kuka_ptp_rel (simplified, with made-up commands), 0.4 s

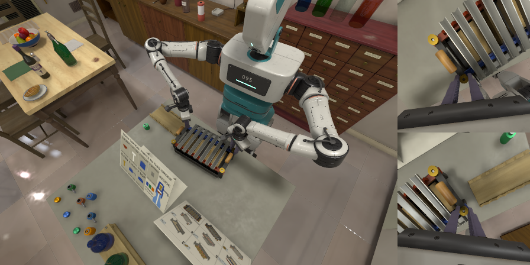R joints 101 60 -115 129 84 -75 -69, 341 -236 130, 0 0 -100, -66 -75 0, 25. L joints 99 29 -111 125 -93 72 70, 327 87 131, 1 -1 -100, -43 -91 0, 25. Torso joints 403. Base. Camera 731 186 986, -39 -33 -86, -59 81 -5

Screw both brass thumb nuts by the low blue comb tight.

R: PTP_REL {A1 -0.20, A2 0.32, A3 0.44, A4 0.00, A5 0.12, A6 -0.28, A7 46.80}
R: GRIP(0.3)
L: PTP_REL {A1 0.41, A2 0.04, A3 -0.25, A4 0.36, A5 -0.01, A6 -0.34, A7 -47.09}
L: GRIP(0.1)
SET_torso({t1 -1.0})
